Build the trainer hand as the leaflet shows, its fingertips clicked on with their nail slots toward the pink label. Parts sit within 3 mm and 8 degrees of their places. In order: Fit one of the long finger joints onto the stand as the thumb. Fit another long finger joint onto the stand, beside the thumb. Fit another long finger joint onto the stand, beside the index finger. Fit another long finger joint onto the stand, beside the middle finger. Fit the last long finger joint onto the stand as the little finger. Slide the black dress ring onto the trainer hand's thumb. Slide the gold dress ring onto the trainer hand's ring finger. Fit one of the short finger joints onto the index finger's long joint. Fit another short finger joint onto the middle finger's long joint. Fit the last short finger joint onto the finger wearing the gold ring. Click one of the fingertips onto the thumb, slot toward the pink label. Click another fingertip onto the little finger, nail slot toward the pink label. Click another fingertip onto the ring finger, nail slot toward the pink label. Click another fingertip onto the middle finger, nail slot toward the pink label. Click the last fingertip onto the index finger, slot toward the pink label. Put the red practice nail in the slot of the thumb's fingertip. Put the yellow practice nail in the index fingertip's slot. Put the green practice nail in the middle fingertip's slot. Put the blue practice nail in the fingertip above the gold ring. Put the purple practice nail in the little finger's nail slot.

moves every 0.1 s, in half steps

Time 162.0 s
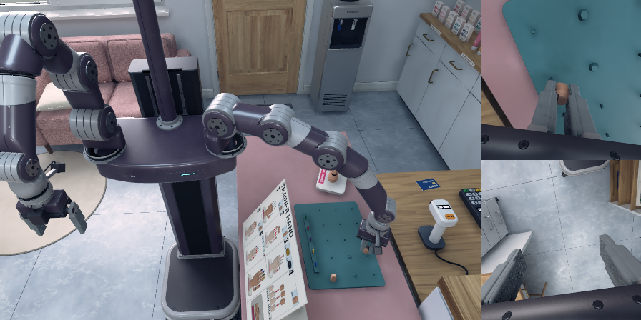C545 R383678368500600501600500505094e388572418 L605762402501600500411501545016e559655418

Re500502500 L488418572501546502500e517394536
L486420582501568502500
L488426581501578502500
L489432574501578502500
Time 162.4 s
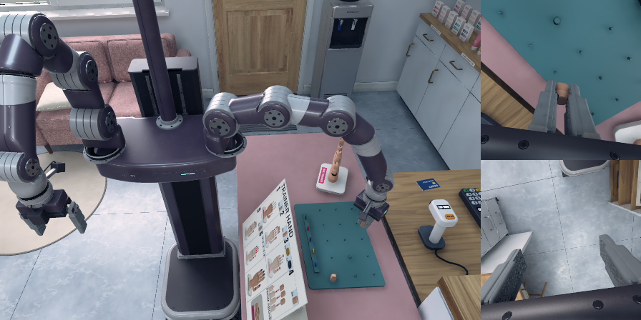C545 R383678368500600501600500505094e388572418 L604745418501600499440501580016e561633427

L488438566501578502500
L490442562501580502500
L490444562501582502500
L491446560500580500500
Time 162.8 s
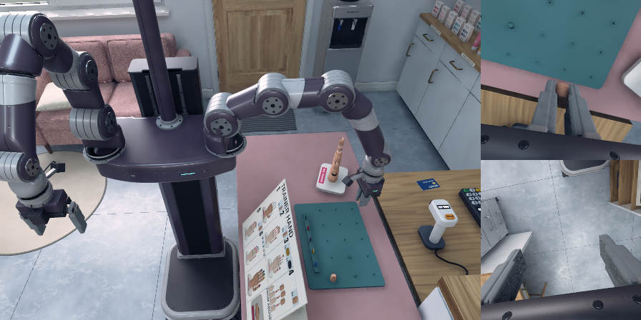C545 R383678368500600501600500505094e388572418 L602733432500600499496501600016e559620436

L490446558500580500500
L490448558503580501500
L491450560503580501500
L490454562500580500500
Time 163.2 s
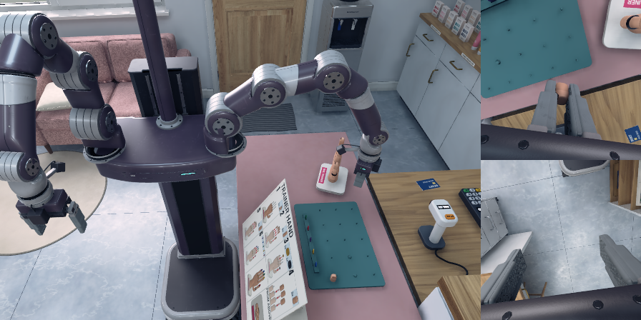C545 R383678368500600501600500505094e388572418 L600723443500600500546500589016e555611444

L490458567500580500500
L491462573500580500500
L490468576501578502500
L489472583502580499500
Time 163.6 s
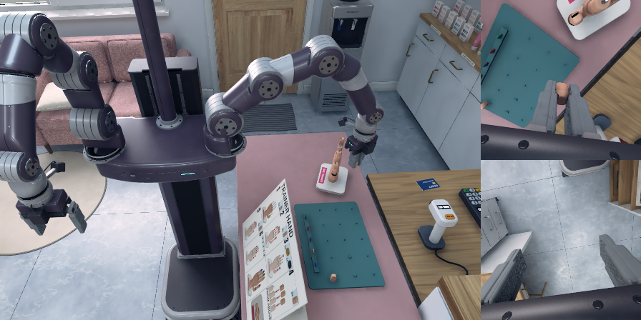C545 R383678368500600501600500505094e388572418 L599715458500600499589500546016e552605454

L488480590502578499500
L486488596500576500500
L486494596500568500500
L487498588502556499500
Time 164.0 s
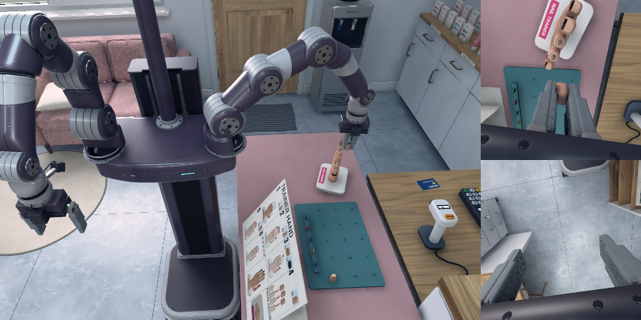C545 R383678368500600501600500505094e388572418 L596711481500600499599500484016e549605465

L490500567502536499500
L494500543502518499500
L496498520502508499500
hold
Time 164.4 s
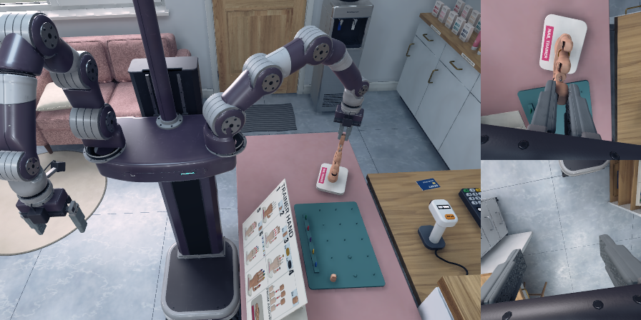C545 R383678369500600501600500505094e388572418 L595711492500600500594500466016e548607471

hold
hold
hold
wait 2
L498498496
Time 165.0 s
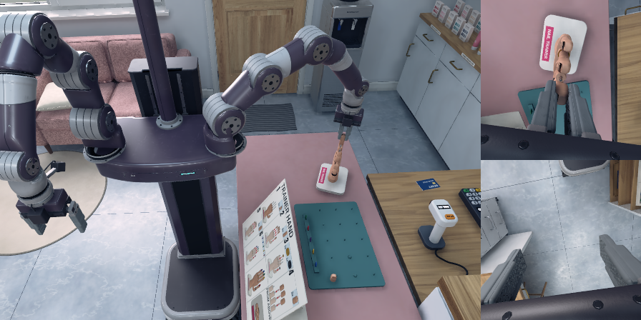C545 R383678368500600501600500505094e388572418 L595711492500600500594500466016e548607471

hold
hold
hold
L499502503
L498510505
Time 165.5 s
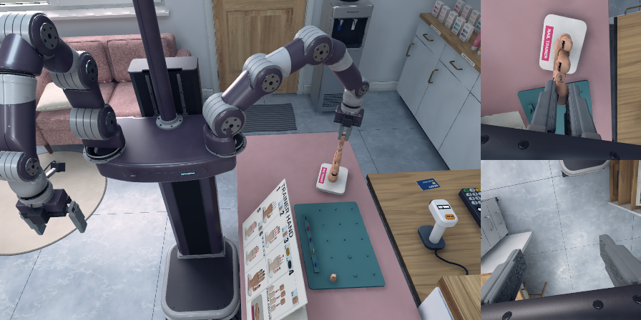C545 R383678368500600501600500505094e388572418 L595711491500600500594500466016e548607471

L497520504
L497526499
L498520496
L498512496
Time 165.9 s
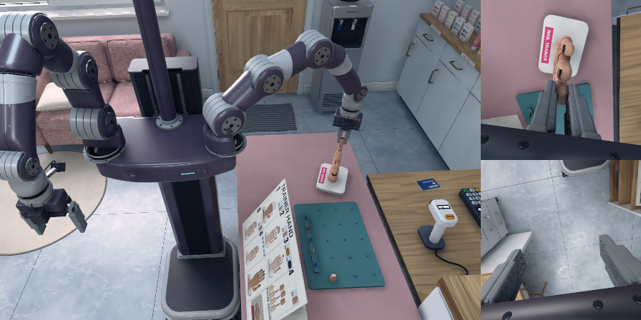C545 R383678368500600501600500505094e388572418 L595717492500600500594500466016e549611472

L498510496
L497510499
hold
hold
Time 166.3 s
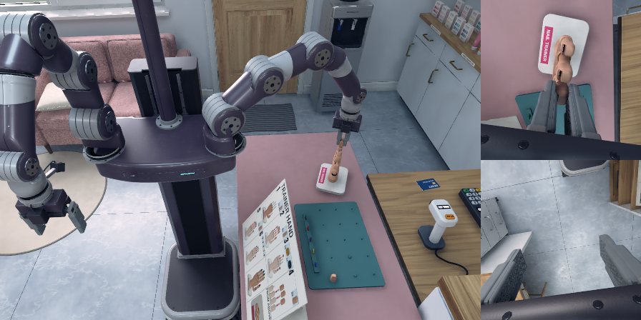C545 R383678368500600501600500505094e388572418 L595718492500600500594500466016e550612472

hold
L500506500
L500510500
L500512500
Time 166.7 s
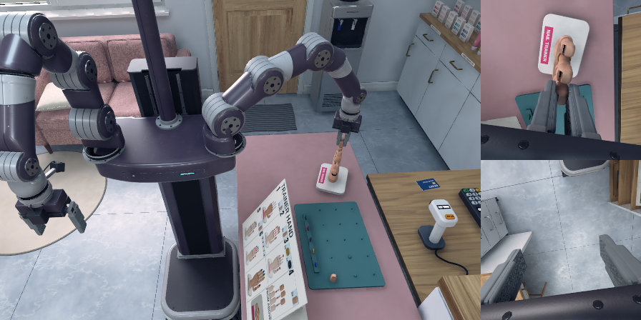C545 R383678368500600501600500505094e388572418 L595719492500600500594500466016e550613472

L500514500
hold
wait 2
L500500500
L500496500
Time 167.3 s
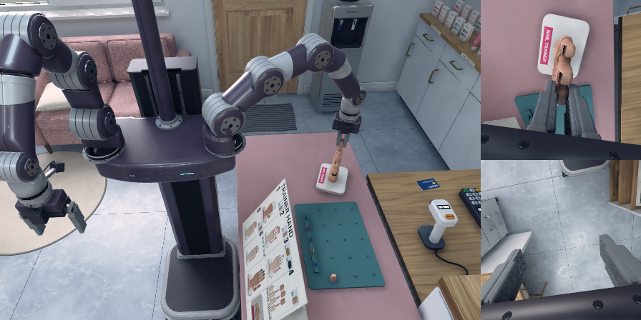C545 R383678368500600501600500505094e388572418 L595720492500600500594500466016e550613472

hold
hold
hold
hold
L500498500500500500514
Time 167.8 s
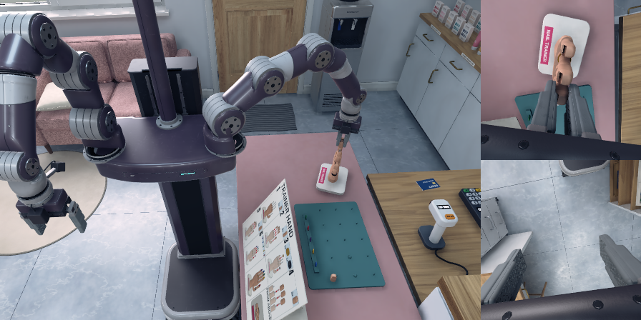C545 R383678368500600501600500505094e388572418 L595720492500600500594500466016e550613472

L500498500500500500511
hold
hold
hold
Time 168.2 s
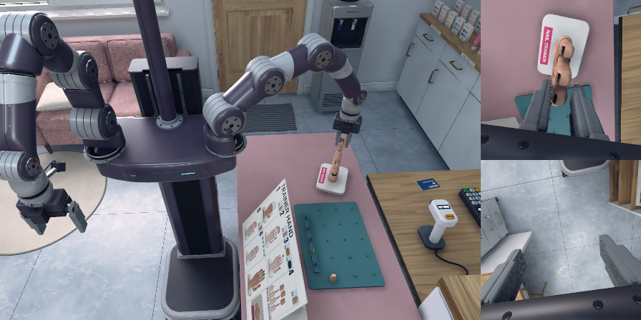C545 R383678368500600501600500505094e388572418 L595720492500600500594500466027e550613472

hold
hold
L497476499
L496454497
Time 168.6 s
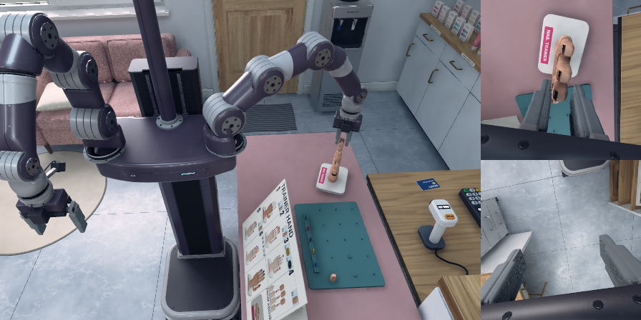C545 R383678368500600501600500505094e388572418 L595717492500600500594500466027e550612472

L496446487
L493452472500502500500
L487470446500508500500
L483492419500514500500
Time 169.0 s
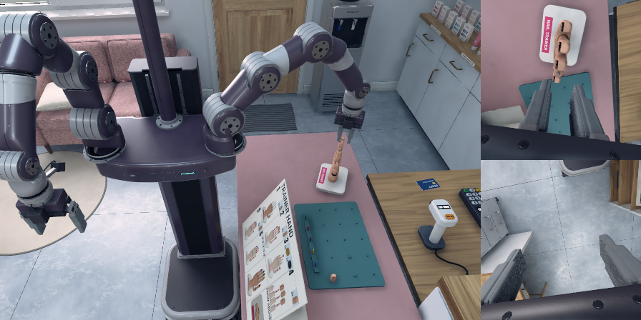C545 R383678368500600501600500505094e388572418 L593709483500600500593500462027e547603467

L480508399498522501500
L477518389498528501500
L476528387500534500500
L475536388500538500503
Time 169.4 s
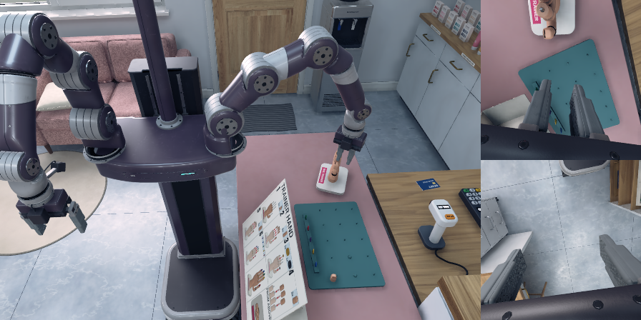C545 R383678368500600501600500505094e388572418 L589714459500600501582500443027e548600454

L477544393498542501500
L478552395498544501500
L479558397498546501500
L478558400497548499500
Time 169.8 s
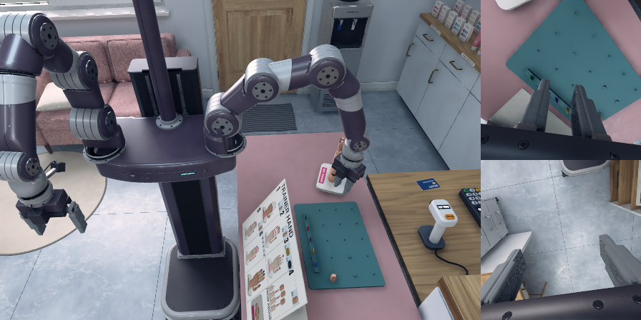C545 R383678368500600501600500505094e388572418 L585726436499600501558501419030e551606440

L478556400497548499500
L477556398497548499500
L477558398497546499500
L480558399497544499500
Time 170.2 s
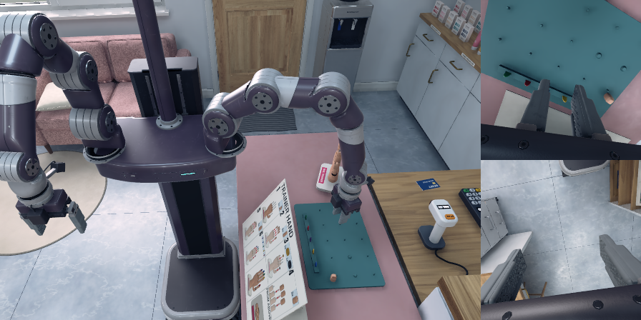C545 R383678368500600501600500505094e388572418 L581737416499600501530501405030e553616424

L480558399497542499500
L481556400499540498500
L481556400499536498500
L481556400497532499500
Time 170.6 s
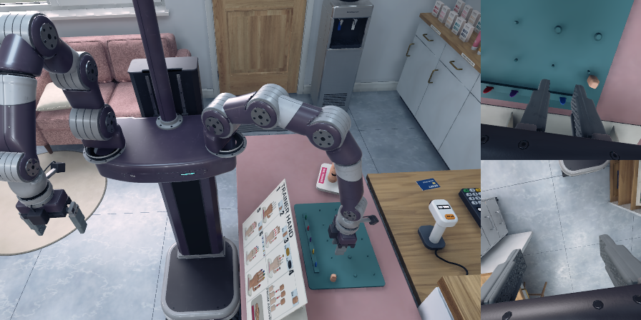C545 R383678368500600501600500505094e388572418 L577750394500600501501501400030e551629407

L480552414497526499500
L484546430497520499500
L491538458
L495532480497504499500
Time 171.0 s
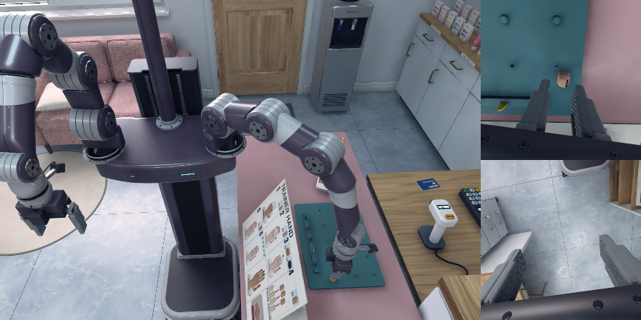C545 R383678368500600501600500505094e388572418 L573762378500600501486501401030e547642397

L499516494
L500504500
hold
hold
hold
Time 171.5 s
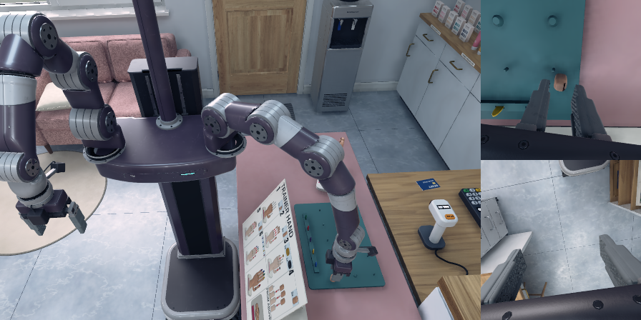C545 R383678368500600501600500505094e388572418 L573763377500600500485500401030e547644397

hold
L497498504
hold
L497496504
hold
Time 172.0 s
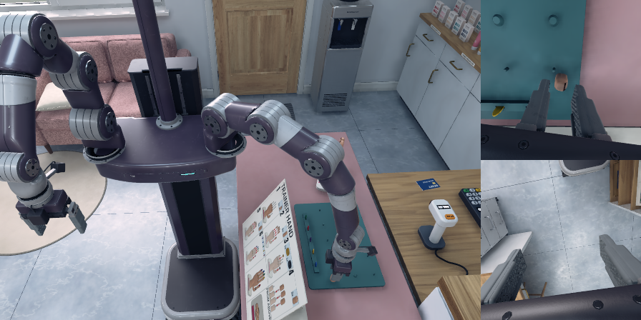C545 R383678368500600501600500505094e388572418 L573763378500600500485500401030e547644397

hold
hold
L500514500
L500530500
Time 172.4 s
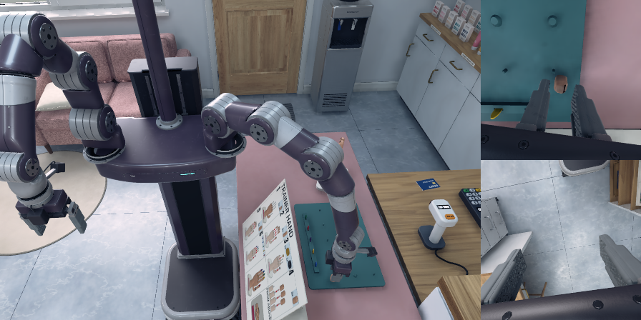C545 R383678368500600501600500505094e388572418 L573766378500600500485500401030e547645397

L499534503
L499528503
L498516501
hold
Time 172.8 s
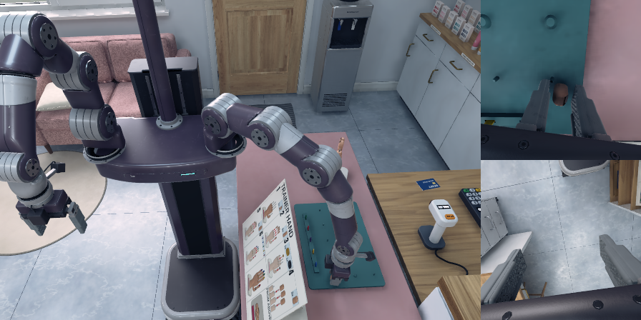C545 R383678368500600501600500505094e388572418 L574771378500600500485500401030e547652397

hold
L497496504500500500470
hold
hold
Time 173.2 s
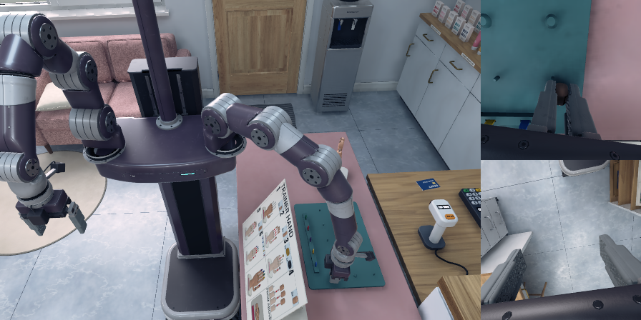C545 R383678368500600501600500505094e388572418 L574771378500600500485500401016e547652397

hold
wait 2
L499474503
L499452507500498500500
L502440528500488500500
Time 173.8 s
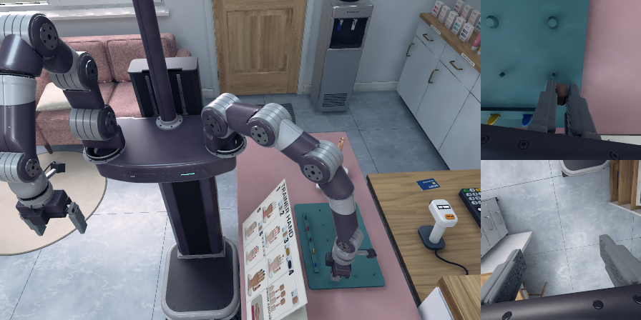C545 R383678368500600501600500505094e388572418 L574766378500600500486500401016e547647397

L505438551500476500500
L509440569500454500500
L513446578501432502500
L512452576501424502500
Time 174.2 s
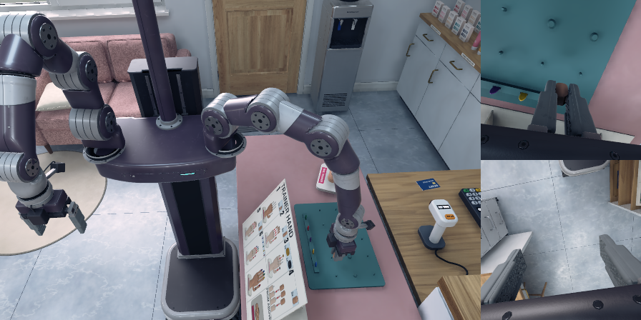C545 R383678368500600501600500505094e388572418 L576754392500600499519499402016e551633406

Re500502500 L511456568503422501500e519452544
L507458565503422501500
L507462561503422501500
L507464556500422500500
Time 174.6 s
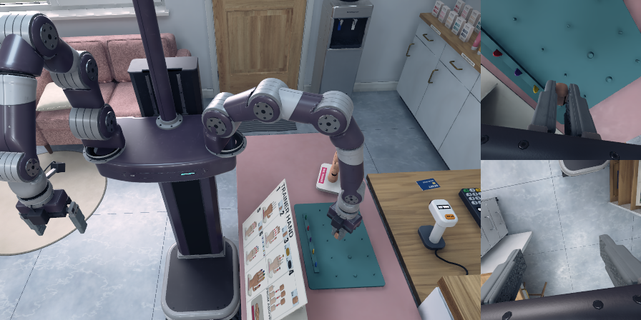C545 R383678368500600501600500505094e388572418 L579745406500600500571500429016e554623416

L506464555500422500500
L506466555503422501500
L507466552503422501500
L508468549500424500500
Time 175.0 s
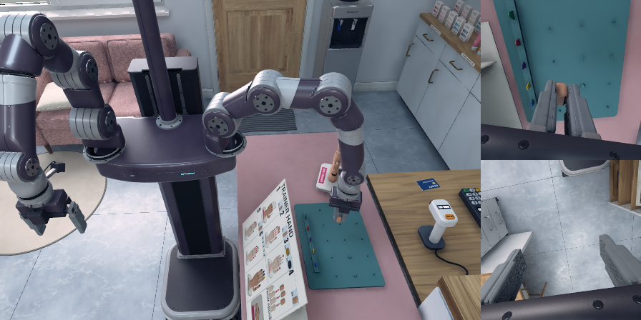C545 R383678368500600501600500505094e388572418 L581737417500600500598500482016e554616425

L506468548500424500500
L506468548501424502500
L506468548503424501500
L508468549503422501500
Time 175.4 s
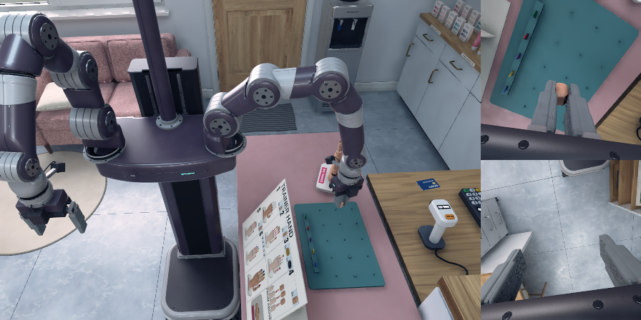C545 R383678368500600501600500505094e388572418 L583731428500600500592500539016e553610433

L506468548500422500500
Re499494494 L507468548500424500500e493486521
L507468548501424502500
L506468548500424500500
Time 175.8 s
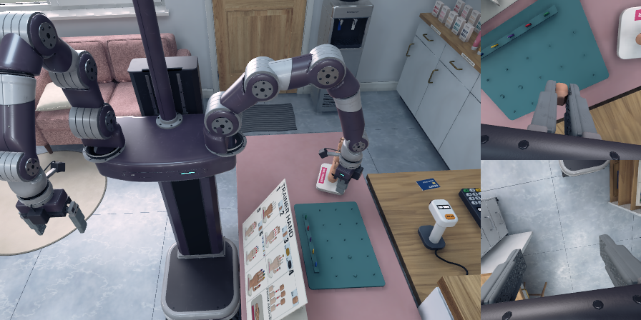C545 R383678368500600501600500505094e388571417 L585724439500600500554500584016e551605440

L506468548502424499500
L507470550503424501500
L508470554501424502500
L509472556500424500500
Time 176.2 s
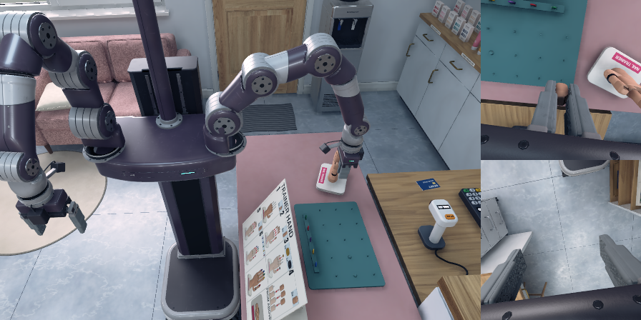C545 R383678368500600501600500505094e388571417 L586717450500600500497500600016e549601448

L510474557502424499500
L508476563502422499500
L508478567500422500500
L512480574500424500500
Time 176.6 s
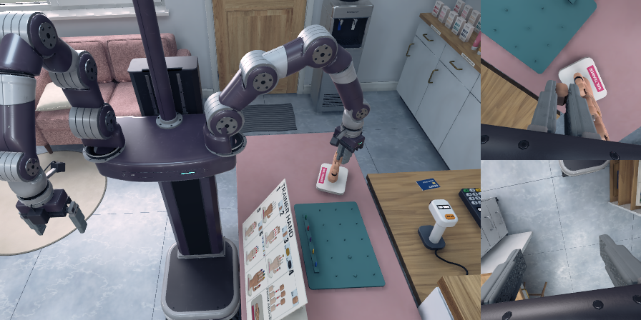C545 R383678368500600501600500505094e388571417 L589713462500600500448500586016e547600456

L513484578503426501500
L512490576503434501500
L511494573502444499500
L507498556500464500500
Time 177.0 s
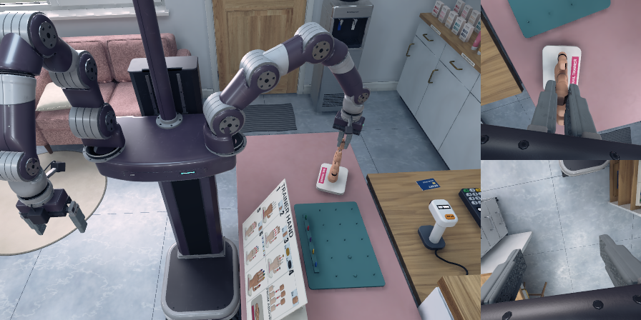C545 R383678368500600501600500505094e388571418 L592710481500600500410500543016e547602465

L506498539502480499500
L502498519502490499500
hold
hold
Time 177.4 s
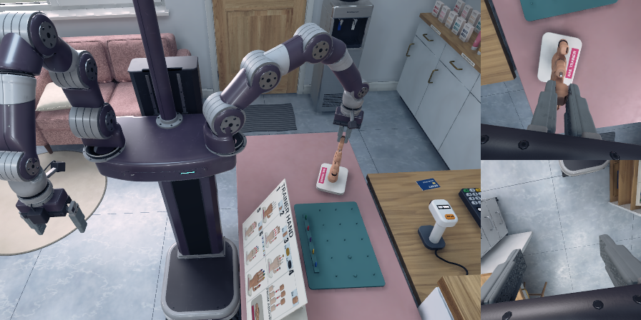C545 R383678368500600501600500505094e388571417 L593710487500600500406500533016e547604468

hold
hold
hold
L496500497
hold
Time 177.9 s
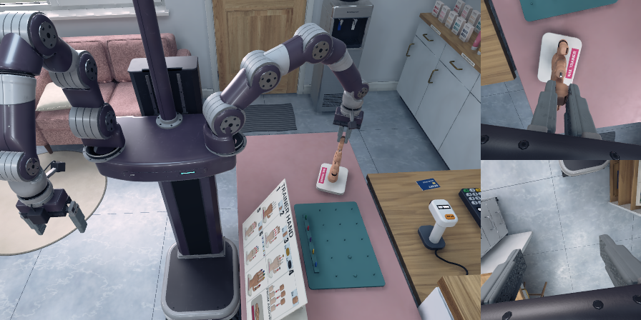C545 R383678368500600501600500505094e388571418 L593710486500600500406500534016e547604468

hold
hold
L498502496
L497508493
L497518495
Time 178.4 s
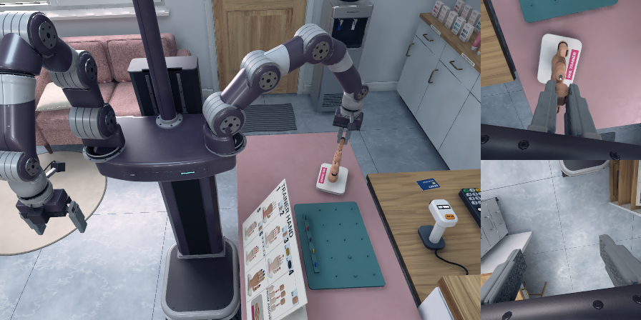C545 R383678368500600501600500505094e388571418 L593711485500600500406500534016e547605468

L496526497
L497526499
L498522501
L498514501
